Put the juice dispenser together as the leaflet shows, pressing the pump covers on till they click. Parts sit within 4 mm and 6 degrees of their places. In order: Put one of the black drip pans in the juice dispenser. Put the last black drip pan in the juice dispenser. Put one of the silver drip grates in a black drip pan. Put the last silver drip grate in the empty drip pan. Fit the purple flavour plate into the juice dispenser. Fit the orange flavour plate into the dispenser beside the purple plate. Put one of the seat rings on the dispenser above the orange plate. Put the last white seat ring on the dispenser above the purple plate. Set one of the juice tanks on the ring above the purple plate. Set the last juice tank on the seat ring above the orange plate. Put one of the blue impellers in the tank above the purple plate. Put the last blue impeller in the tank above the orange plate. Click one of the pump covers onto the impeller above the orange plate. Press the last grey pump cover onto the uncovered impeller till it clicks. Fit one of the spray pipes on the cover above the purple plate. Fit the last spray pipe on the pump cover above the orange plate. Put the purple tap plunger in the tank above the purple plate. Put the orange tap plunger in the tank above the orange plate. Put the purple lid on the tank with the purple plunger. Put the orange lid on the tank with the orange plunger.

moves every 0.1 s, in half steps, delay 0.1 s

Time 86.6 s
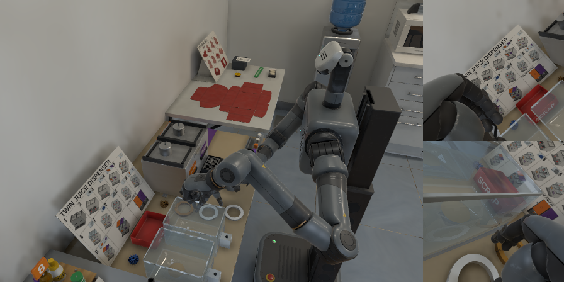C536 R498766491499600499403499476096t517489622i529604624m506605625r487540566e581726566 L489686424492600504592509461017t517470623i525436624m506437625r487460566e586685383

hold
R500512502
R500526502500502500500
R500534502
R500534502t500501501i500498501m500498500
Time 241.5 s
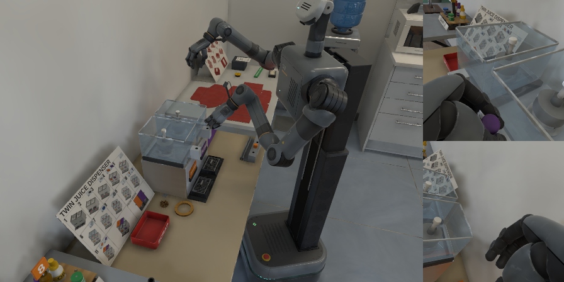C536 R480665632488599493413486452031t516523623i526570625m506571624r487540566e580668664 L497705572451574546551481584000t517466623i524444624m506457572r487459565e569697496

R509588473493470511500 Lm500500501
R514590471491468510500
R519590468491470510500
R523590467492472508500
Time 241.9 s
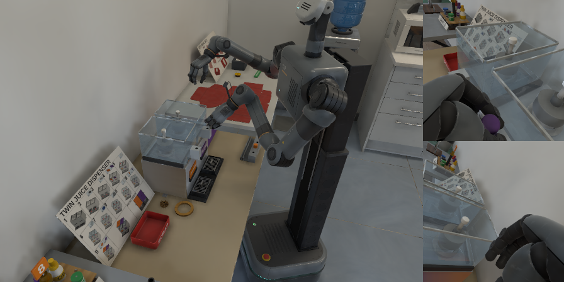C536 R482682626483597484426477437031t516523623i526570625m506571624r487540566e586676659 L497705572451574546551481584000t517466623i524444624m506457572r487459565e569697496

R529590469492472506500
R537588471492472506500
R543586472492472506500
R550580474492474506500
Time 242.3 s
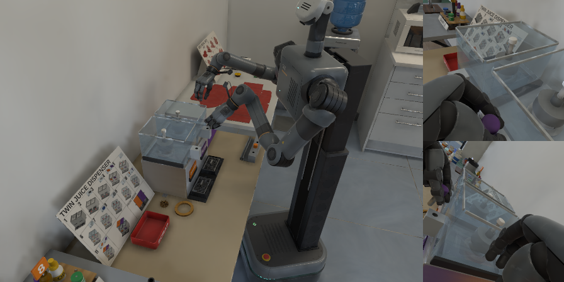C536 R490704618482595473445468423031t516523623i526570625m506571624r487540566e597683651 L497705572451574546551481584000t517466623i524444624m506457572r487459565e569697496

R556576478490474506500
R553568479491474504500
R546558481493478502500
R537544485493482502500
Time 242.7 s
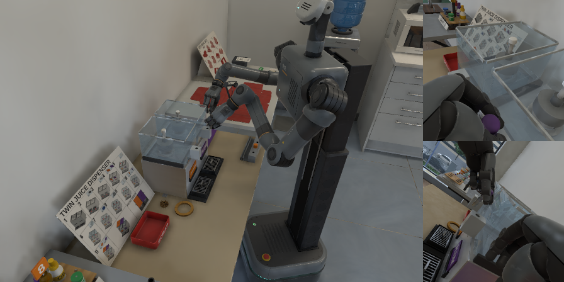C536 R502719613485592464461461417031t516523623i526570625m506571624r487540566e604686646 L497705573451574546551481584000t517466623i524444624m506457572r487459565e569697496

R526528488495486503500
R514514493
hold
hold
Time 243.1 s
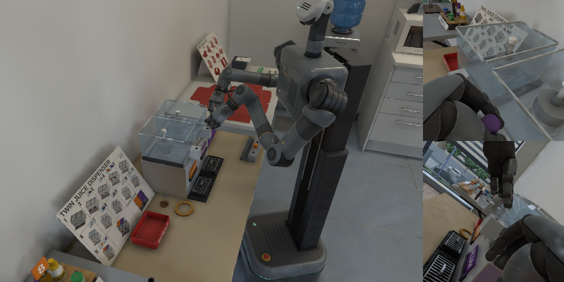C536 R506723611486591461467458415031t516523623i526570625m506571624r487540566e605686645 L497705572451574546551481584000t517466623i524444624m506457572r487459565e569697496

hold
R511504497499504498500 L500500500501496502500
R522508494497510495500 L498500501505492505500e498498499
R534512489496518493500 L499500502507490506500e490494497
R543516485496522491500 L499500502506488508500
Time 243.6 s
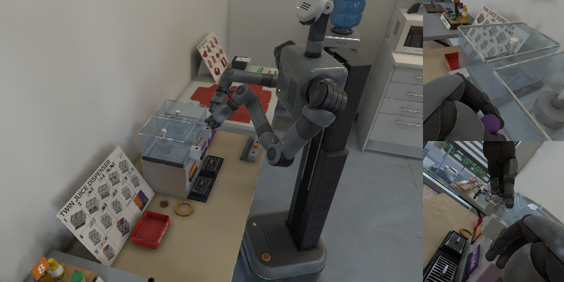C536 R508724610486591460463458417031t516523623i526570625m506571624r487540566e608686643 L496705573449572546549481585000t517466623i524444624m506457572r487459565e569697497

R550518484494522490500 L499500502508484510500e489496503
R550518484492524490500 L497500503510482511500e479490501
R547516486494524492500 L495500505508482510500e475486500
R540514488494520492500 L497502505508484510500e476486504
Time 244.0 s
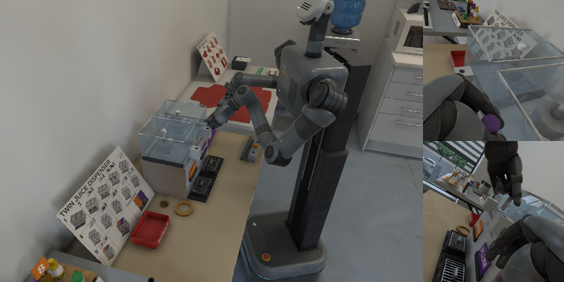C536 R520728606486590459444458429031t516523623i526570625m506571624r487540566e626682634 L495705573437565543539479589000t517466623i524444624m506457572r487459565e565695497

R532512490495516495500 L499500504508486510500e482490505
R523508492497512497500 L499500504506486510500
L497500503504490507500e490492508
L498500501503494505500
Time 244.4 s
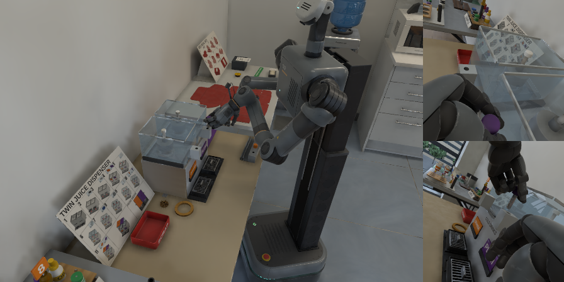C536 R526730604484589458435458437031t516523623i526570625m506571624r487540566e632680628 L495705574428557539531477592000t517466623i524444624m506457572r487459565e562693498

R500500500 Le490494499
L500502500500498500500
hold
hold
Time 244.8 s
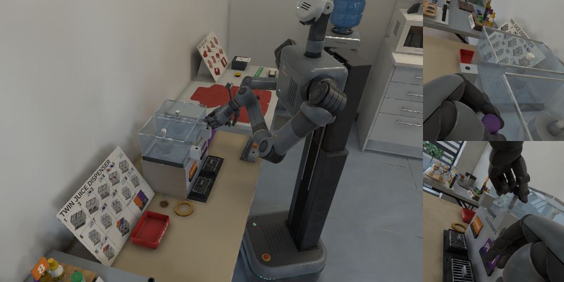C536 R526730604484589458435458437031t516523623i526570625m506571624r487540566e632680628 L494705574426556538529476593000t517466623i524444624m506457572r487459565e561692498

hold
hold
L498504501504500499500
L497510503509500498500
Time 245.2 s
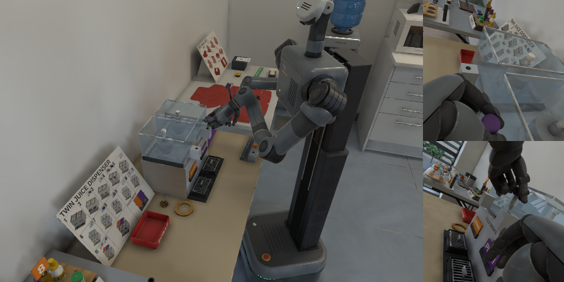C536 R526730604484589458435458437031t516523623i526570625m506571624r487540566e632680629 L494705575426556538529475592000t517466623i524444624m506457572r487459565e561692498

L498512501
L498510499
L500510500
L500510500e510506501
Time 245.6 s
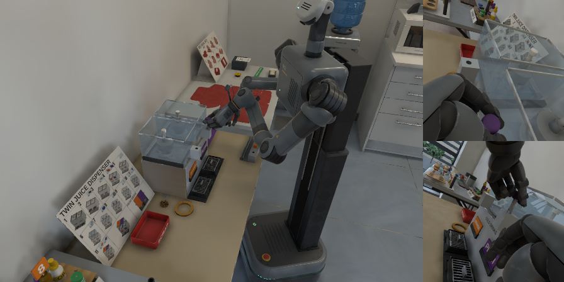C536 R526730604484589458435458437031t516523623i526570625m506571624r487540566e632680629 L494707575426555539529473592000t517466623i524444624m506457572r487459565e562693498

L498506499
hold
hold
L498504499
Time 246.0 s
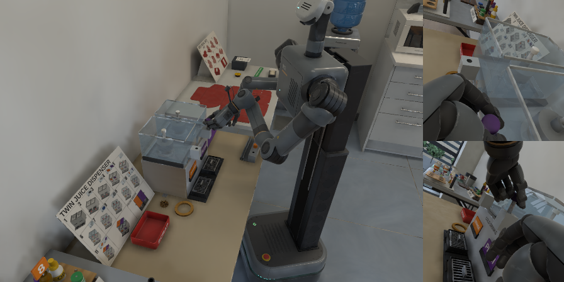C536 R526730604484589458435458437031t516523623i526570625m506571624r487540566e632680629 L494709575426555539529473592000t517466623i524444624m506457572r487459565e563693498

L498508501
L498510501501500498500i500500501
L498510501
L496510501499502498500
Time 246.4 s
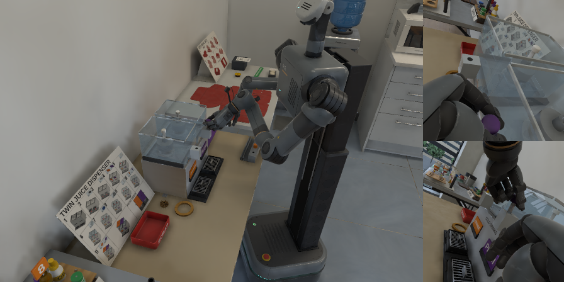C536 R526730604484589458435458437031t516523623i526570625m506571624r487540566e632680629 L494710575427555540529472592000t517466623i524445625m506457573r487459565e563694498

L496510501
L496508501501500498500
hold
hold
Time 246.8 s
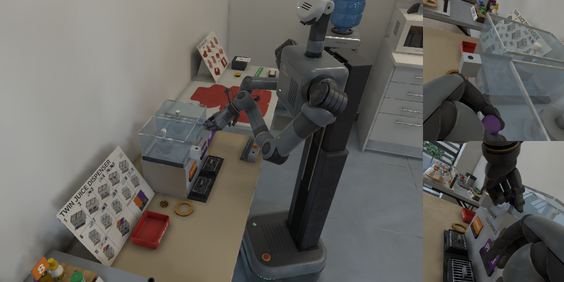C536 R526730604484589458435458437031t516523623i526570625m506571624r487540566e632680629 L494711575427556539529472592000t517467623i524445625m506457573r487459565e564694498

Lt500499500i500499500
Lt500499500
Lt500501500
Li500498500
Lt500502500
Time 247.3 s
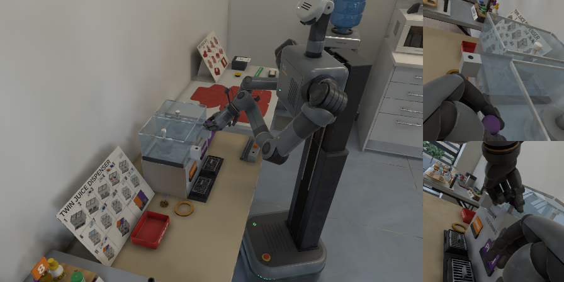C536 R526730604484589458435458437031t516523623i526570625m506571624r487540566e632680629 L494711575427556539529472592000t517467624i524445624m506457573r487459565e564694498

Lt500503500i500496501
Lt500506500i501491501
Lt500504500i501488501m500500501r500500501
Lt500502500i501487501m500500501
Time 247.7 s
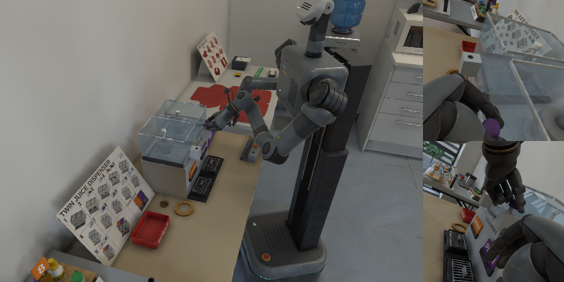C536 R526730604484589458435458437031t516523623i526570625m506571624r487540566e632680629 L494711575427556540529472592007t517472624i525441624m506457573r487459566e564694498

Li501488501m500500501
Lt500502500i501488501m500500501
Lt500506500i501485501
L498502499i501486501
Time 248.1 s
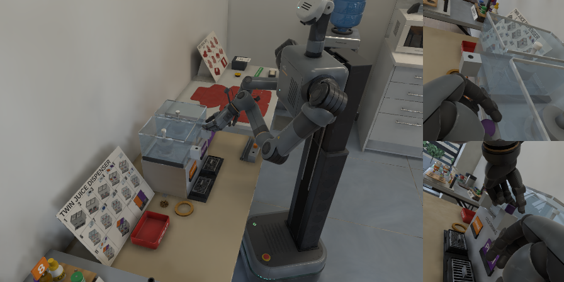C536 R526730604484589458435458437031t516523623i526570625m506571624r487540566e632680629 L494711575427556540529472592014t517474623i526430624m506457574r487459566e564694498

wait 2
Li500496501
Li500498501
Li500499501
Li500500501
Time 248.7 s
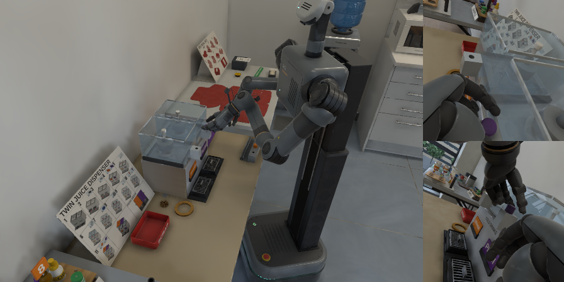C536 R526730604484589458435458437031t516523623i526570625m506571624r487540566e632680629 L494711575427556539528472592022t517479623i526424625m506457575r487459566e564694498

Li500501501
L498502499i500502501
L504506499i500502500
L511508497i500503500
L513508497i500503499
L513506499e514508502
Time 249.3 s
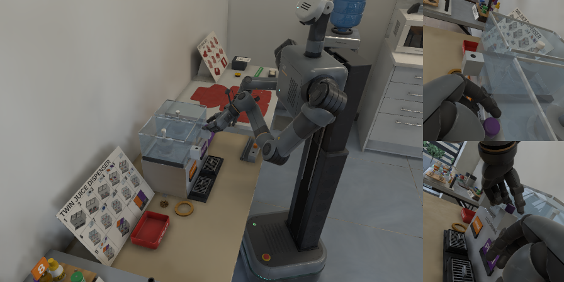C536 R526730605484589458435458437031t516523623i526570625m506571624r487540566e632680629 L495713574427556540528472592021t517479623i526426626m506457575r487459566e565695497

L509504505
L504500507
Li500501500
L501500502
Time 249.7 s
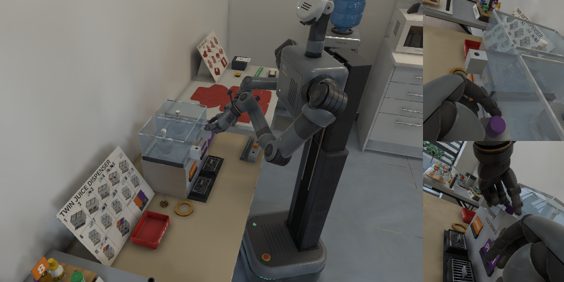C536 R526730604484589458435458437031t516523623i526570625m506571624r487540566e632680629 L497713575427556540529472592020t517479623i526428625m506457575r487459566e567696498

Li500502500
hold
R497498503 L501496496t500503500i500499500
R484488514 L503484488
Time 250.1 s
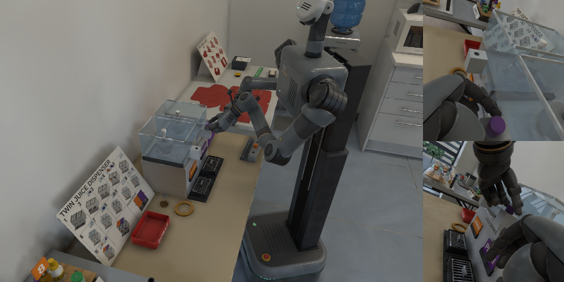C536 R526730604484589458435458437031t516523623i526570625m506571624r487540566e632680629 L497713575427556540529472592020t517479623i526428625m506457575r487459566e567696498

R470476527 L509472482498502499500t500501500i500500499e509506488
R455462537501502498500 L519456482499508498500t500499500i500501500e527514491
R444450545502504499500 L525450484497518497500e542520489
R439440548504506499500 L520460487493536496500e531514463
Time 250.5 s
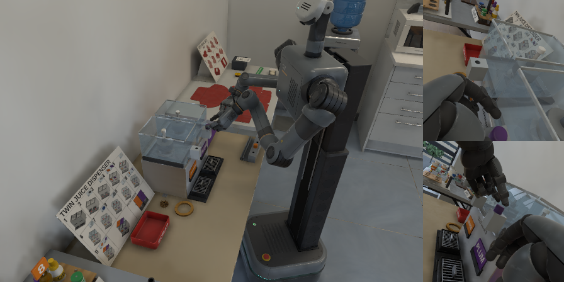C536 R520725610484589458434459437031t516523623i526570625m506571624r487540566e627682633 L500707572429557541531473591022t517480624i526428625m506457575r487459566e570697496

R438434545507508498500 L512476487489552495500e503502435
R435430542507508498500 L509484488489558495500e489492418
R436428539507510498500 L509488490488560497500e485484417
R438426537509512498500 L511492490486560498500e484478419
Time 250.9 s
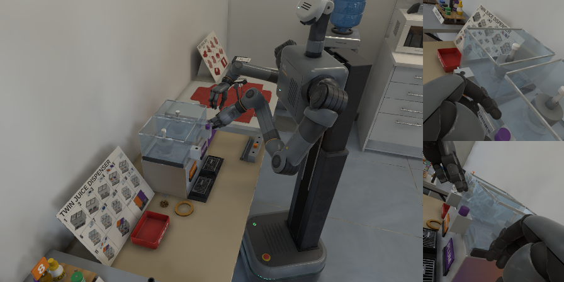C536 R504709622484592463430463439031t516523623i526570625m506571624r487540566e612682645 L504700570453564561564478573021t517480624i526428625m506457575r487459566e571697479

R441424536511512499500 L515496492485560500500e485472419
R442420532511514497500 L520498495487562503500e484466421
R444416524510514494500 L528506497487560503500e487462426
R448412517512516495500 L540520498489560503500e493462432
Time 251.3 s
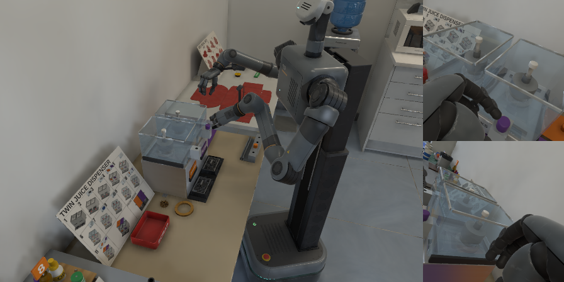C536 R492694629483594471424469443031t516523623i526570625m506571624r487540566e602679653 L508700569479570569589484543021t517480624i526428625m506457575r487459566e569692466

R455406513514520493500 L550536505488558505500e499466442
R466400511517522492500 L562554515490548506500e506482462
R477400510517522490500 L568570523495538505500e515498481
R488410507515522490500 L567578528497526503500e525514500
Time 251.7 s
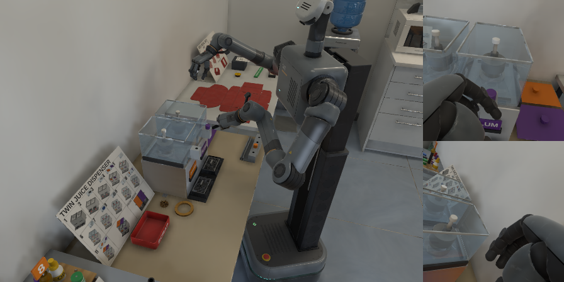C536 R482674633486598484415479452031t516523623i526570625m506571624r487540566e589670663 L520708570505576565599490504021t517480624i526428625m506457575r487459566e568686454

R492420506513522491500 L564582532497518503500
R495444503508516492500 L561580535498512501500
R498466501506510493500 L560578539500510500500
L559578541500506500500e534532534
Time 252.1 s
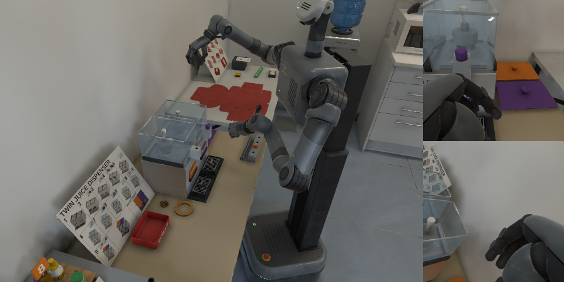C536 R480657634492600495407490464031t516523623i526570625m506571624r487540566e579658669 L535725577513577562599493489021t517480624i526428625m506457575r487459566e575691457

R500498500 L559574543499504502500e533530540
L556566544
L549552540500502500500
L539538533
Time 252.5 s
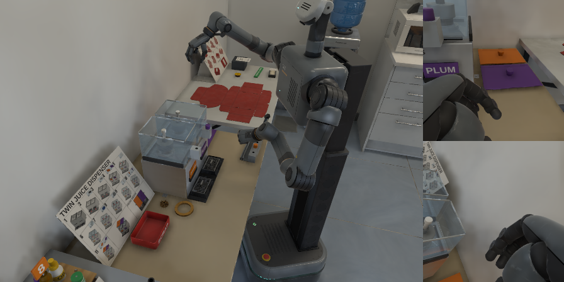C536 R480655635493600496407492465031t516523623i526570625m506571624r487540566e578656669 L549743588515578561599493485021t517480624i526428625m506457575r487459566e585699468

L530530529
R500500500 L526524526
L525518523e508508523
L524516525e506506524
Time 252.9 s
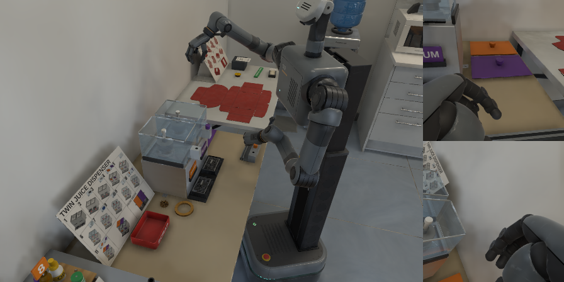C536 R480655634493600496407492465031t516523623i526570625m506571624r487540566e578656669 L555749594515578561599493484021t517480624i526428625m506457575r487459566e589701473

L524514527e512508526
L522512525
L517508521
L509504513
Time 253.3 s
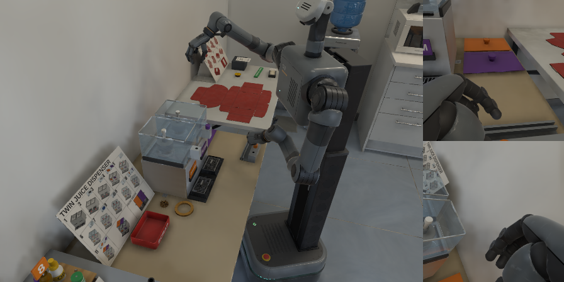C536 R480655635493600496407492465031t516523623i526570625m506571624r487540566e578656669 L561752600515578561599493484021t517480624i526428625m506457575r487459566e591703479

L503502503
hold
hold
hold
L500514500
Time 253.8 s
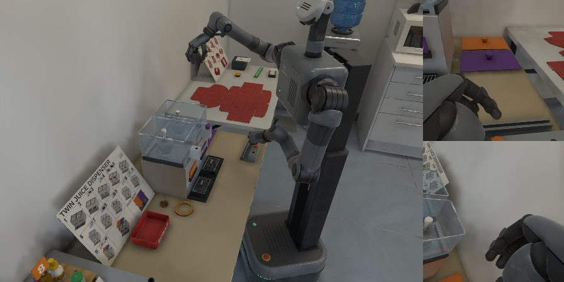C536 R480655635493600496407492465031t516523623i526570625m506571624r487540566e578656669 L562753601515578561599493484021t517480624i526428625m506457575r487459566e592703480

L498530501500502500500
L498536499
L500536500t500497500i500504500
L500534500t500492500i499509500e501500511
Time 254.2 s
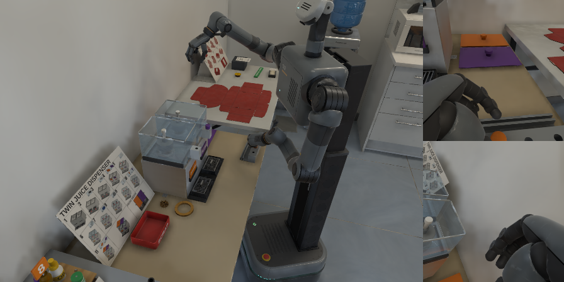C536 R480655635493600496407492465031t516523623i526570625m506571624r487540566e578656669 L562758601516578561598493483021t517480624i526428625m506457575r487459566e592704481

L500528500t500494500i499504500e498500508
L501516498t501493499i500508498m500500499
Lt500499500i500504500m500499500
Li500501500
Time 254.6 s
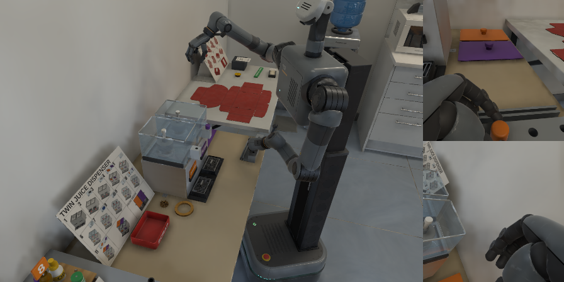C536 R480655635493600496407492465031t516523623i526570625m506571624r487540566e578656669 L562764601516578561598493483010t517473623i525435625m506457574r487459566e593704482

Lt501492498i500508497m500500499r500500499
L500498500t502482495i499517493m500500497r500500497
L500486500t502475491i498523490
L500472500t503476492m500500497r500500497
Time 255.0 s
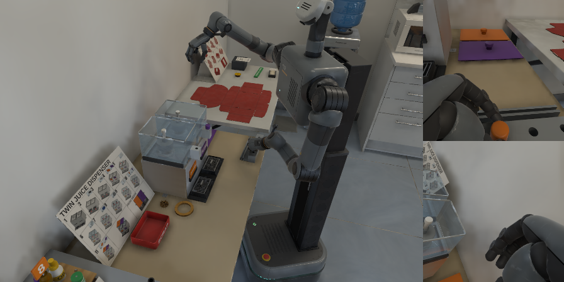C536 R480655635493600496407492465031t516523623i526570625m506571624r487540566e578656669 L562764601516578561598493483008t516472623i525438624m506456573r487459565e593704482

L500460500t504476492i498522491m500500497r500500497
L498454499t506477492m500500497
L500460500t506476492m500500497r500500497
L500472500m500500497e491498495
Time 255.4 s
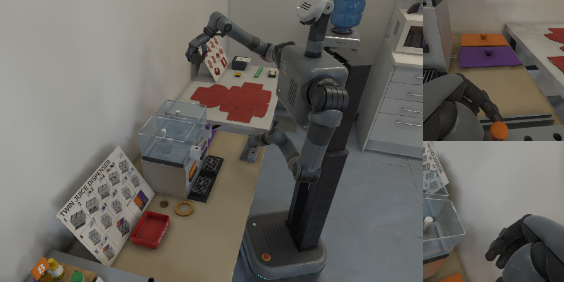C536 R480655635493600496407492465031t516523623i526570625m506571624r487540566e578656669 L562755601516578561598493483007t514470623i525439624m506456569r487459561e592703480

L500484500i498522490m500500497r500499497
hold
Lt507477492m500500497r500499498
hold
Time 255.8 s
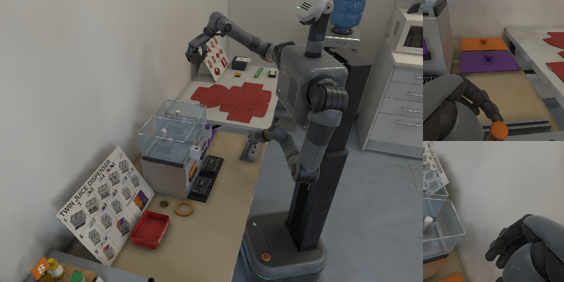C536 R480655635493600496407492465031t516523623i526570625m506571624r487540566e578656669 L562752601516578561598493483007t514470623i525439624m506456565r487458558e591703479

L500498500
L490488499498498499500
L480478497498494499500
L477472494500494500500
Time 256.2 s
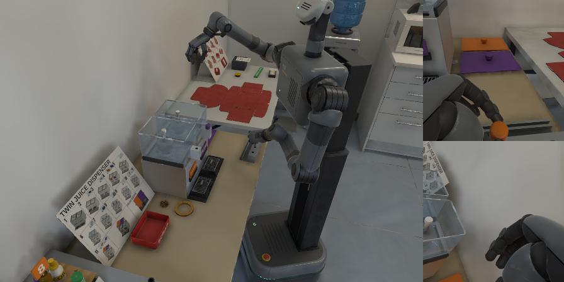C536 R480655635493600496407492465031t516523623i526570625m506571624r487540566e578656669 L560750601515578561599493485007t515470623i525439624m506456563r487458557e591703480

L475472491500494500500
L476474489500492500500
L476474487500492500500t507476491m500499500r500499499e491498494
L473472484500492500500e488496491
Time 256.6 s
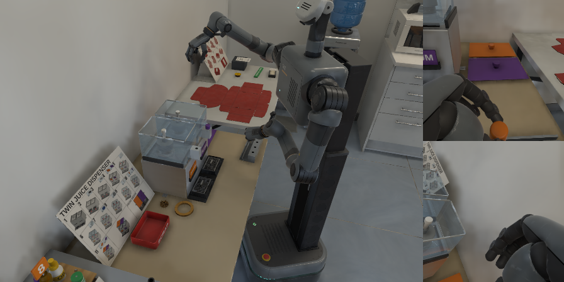C536 R480655635493600496407492465031t516523623i526570625m506571624r487540566e578656669 L555745599512578561599493489007t515470623i525439624m506456563r487458557e590703479

L470470481500492500500
L463462476498490499500
L455454467499486498500
L445448458501484498500e489494480
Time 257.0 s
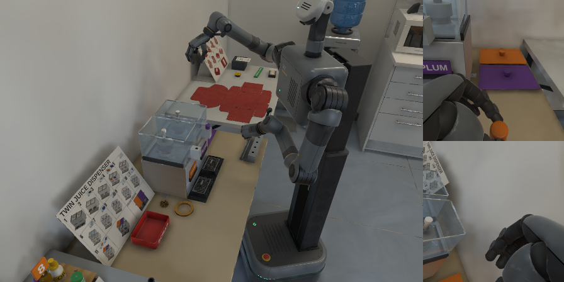C536 R480655635493600496407492465031t516523623i526570625m506571624r487540566e578656669 L548738595508578562600492496007t515470623i525439624m506455563r486457556e588702476

L438444452500482500500e485492479
L435442447498480499500e486492482
L437442444499478498500e490492485
L439446440499476498500t508476492i498523490e492494485
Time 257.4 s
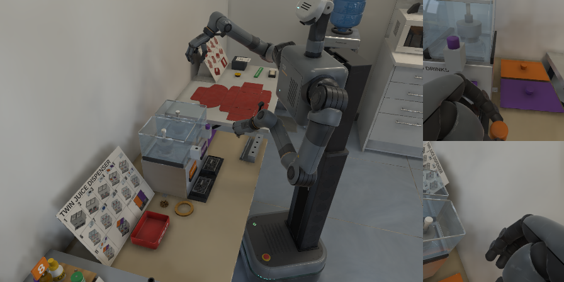C536 R480655635493600496407492465031t516523623i526570625m506571624r487540566e578656669 L533724583500578562599491512007t515470623i525439624m506455563r486457556e585700471

L438446438501476498500e491494487
L441450436501474498500e494496490
L442452432499470498500e496496493
L444456431499468498500e497498497
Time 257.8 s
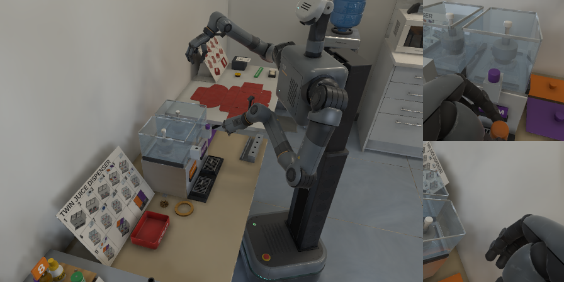C536 R480655635493600496407492465031t516523623i526570625m506571624r487540566e578656669 L521714571491578562595489528008t517471623i525439624m506455563r486457556e584699468

L446460430501466498500e498500499
L452466431501464498500e499502504
L456470434501464498500e495502511
L458472441501464496500e491502516
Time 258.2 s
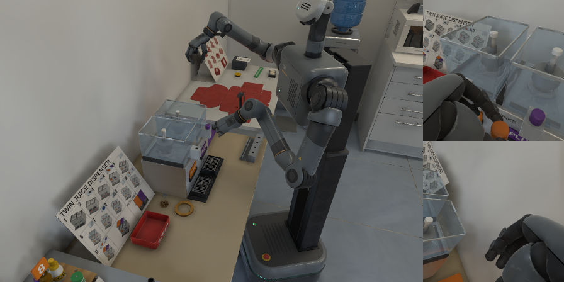C536 R480655635493600496407492465031t516523623i526570625m506571624r487540566e578656669 L507704553476579557583486554008t517471623i525439624m506455563r486457556e583699469

L459474445501464496500e486502521
L456474449501464498500e481500524
L453478452501464498500e476500527
L446488454501468498500e473496522
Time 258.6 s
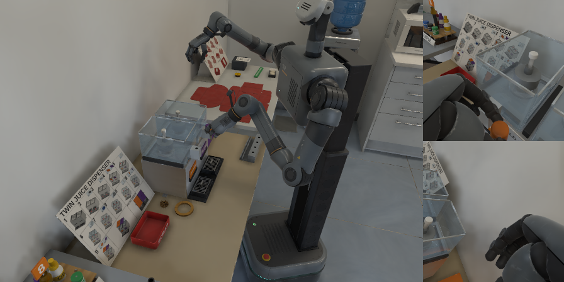C536 R480655635493600496407492465031t516523623i526570625m506571624r487540566e578656669 L498699542465579551567484572008t517471623i525439624m506455563r486457556e581699472

L443502458501474498500
L453512467501484498500
L466516479500494500500
L484510490499498502500
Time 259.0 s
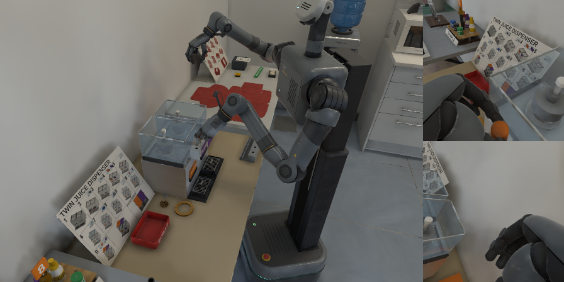C536 R480655635493600496407492465031t516523623i526570625m506571624r487540566e578656669 L487699533458579544552482583008t517471623i525439624m506455563r486457556e576698476

L497502497
hold
hold
L501506502497500503500t504475491i498522490
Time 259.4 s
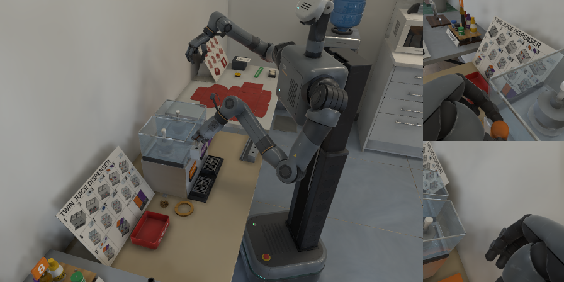C536 R480655635493600496407492465031t516523623i526570625m506571624r487540566e578656669 L484701531457579543551482584008t517471623i525439624m506455563r486457556e576698475

L502514501493500504500
L502516501495500505500
L502514501497500503500
L502514499
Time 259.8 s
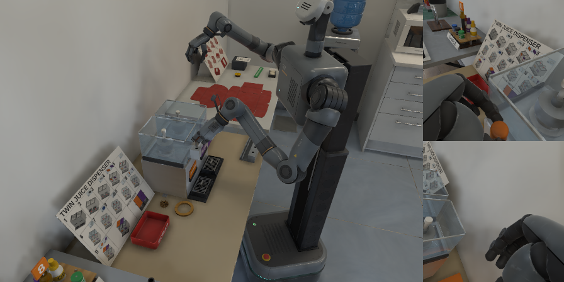C536 R480655635493600496407492465031t516523623i526570625m506571624r487540566e578656669 L485703532454579540552487585007t516471623i525439624m506455563r486457556e577698474

L500512500
hold
hold
hold
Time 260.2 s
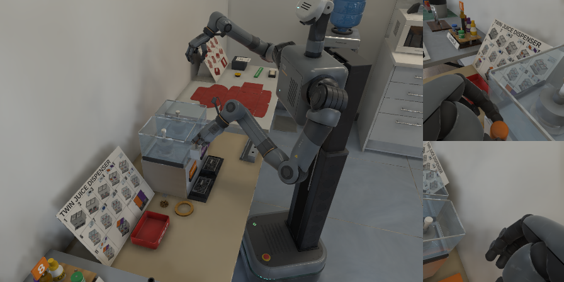C536 R480655635493600496407492465031t516523623i526570625m506571624r487540566e578656669 L485705532454579540552488585007t516471623i525439624m506455563r486457556e578699474

hold
hold
L501498498
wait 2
Lt507476491
hold
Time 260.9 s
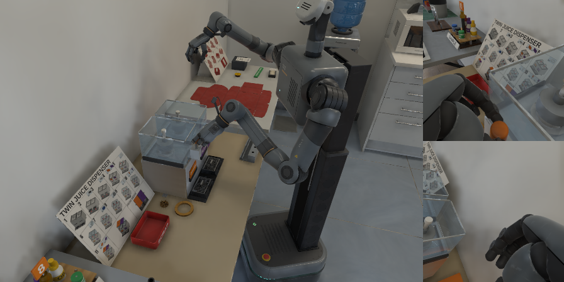C536 R480655635493600496407492465031t516523623i526570625m506571624r487540566e578656669 L485705531454579540552487585007t516471623i525439624m506455563r486457556e578699474

L500502500
L500512500
L502524501e505500491
L502530501
